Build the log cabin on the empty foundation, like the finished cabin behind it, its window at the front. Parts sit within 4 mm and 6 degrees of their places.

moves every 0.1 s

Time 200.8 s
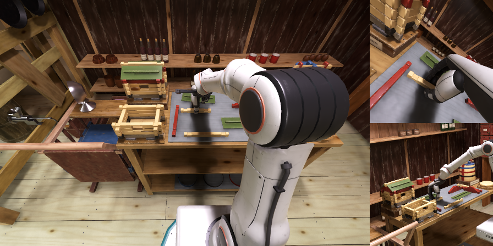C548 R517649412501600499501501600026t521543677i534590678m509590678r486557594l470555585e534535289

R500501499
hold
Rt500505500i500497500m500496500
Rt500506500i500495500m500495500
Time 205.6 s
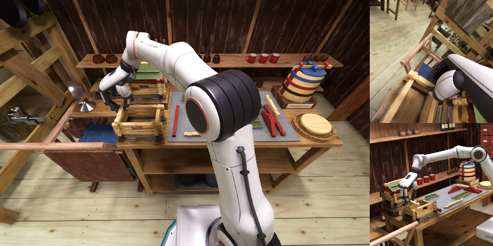C548 R428618381501600499400501499013t521550676i534584678m509584678r485561580l469559573e514543299

R493506499
hold
hold
R501499499
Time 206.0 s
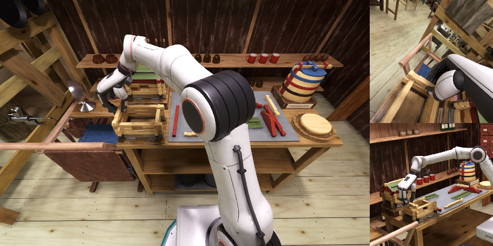C548 R425620380500600499400500499013t521550676i534584678m509584678r485561580l469559573e513543300

R501500499
R501502498
R501504498501500501500
R501507498
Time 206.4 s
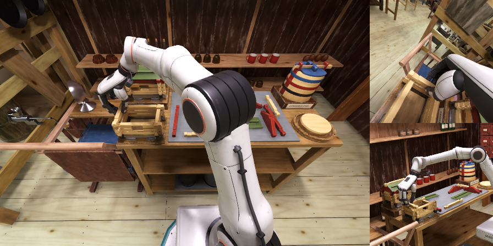C548 R425621380499600500400499500013t521550676i534584678m509584678r485561580l469559573e514543299

R502508499t501517495i498490496
R501507499
R501505499
R501503499
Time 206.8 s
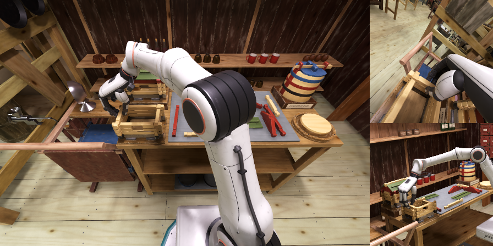C548 R425625380499600500400499500013t521549677i533583677m509584678r485561580l469559573e514543299

hold
hold
R501499499500500499500t501513496i499494498m500494497
Rt500504499i500498499m500498499
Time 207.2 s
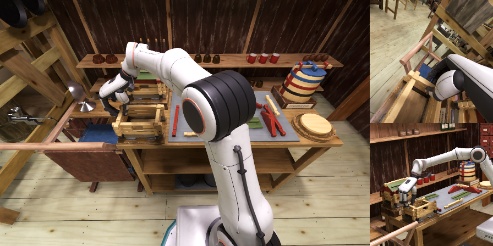C548 R425625380500600500400500500013t521549677i534583677m509584678r485561580l469559573e513543299

R500499499500500499500t500499500i500501500m500501500
Rt500499500i500501500m500501500
Rt500498500i500502500m500502500
Rt500498500i500502500m500503500
